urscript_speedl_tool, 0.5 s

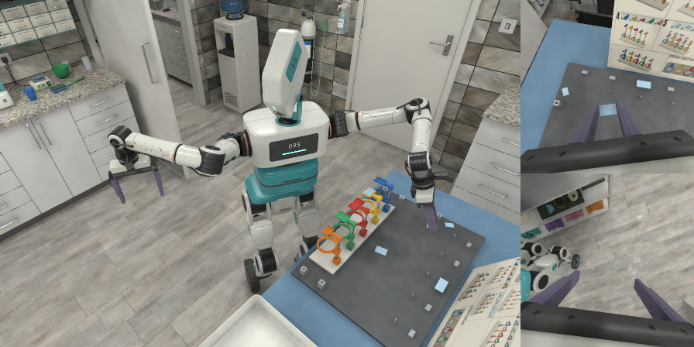R -477 844 909, 0 100 0, -96 0 -27, 128. L 569 929 806, 34 92 -21, -43 -5 -90, 39. Base. Camera 1079, -3 64 77, 100 5 0

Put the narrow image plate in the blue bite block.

speedl(in_tool([0.000, 0.000, 0.000, 0.00, 0.00, 0.00]), a=5) # right
rq_move(0) # right
speedl(in_tool([-0.147, -0.147, -0.135, 0.50, -0.10, -1.16]), a=5) # left
rq_move(255) # left
set_base([0.000, 0.000, 0.000])
